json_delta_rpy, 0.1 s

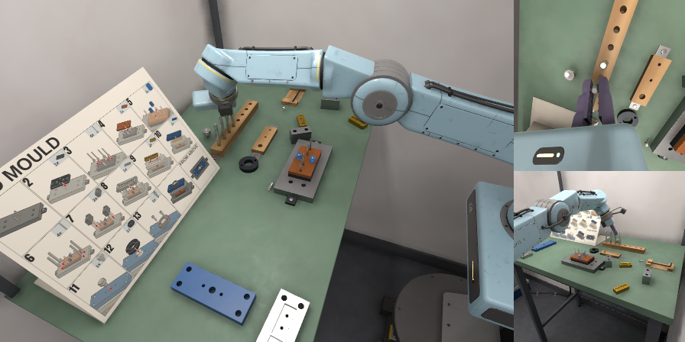R 824 -15 95, 24 -41 -88, -87 -50 0, 9. Camera 440 576 570, 33 -62 -71, -91 -41 -6

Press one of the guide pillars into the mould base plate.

{"arm": {"position": {"x": -6.6, "y": -0.4, "z": 12.6}, "rotation": {"roll": 0.0, "pitch": 0.0, "yaw": -1.2}, "grip": 0.00}}
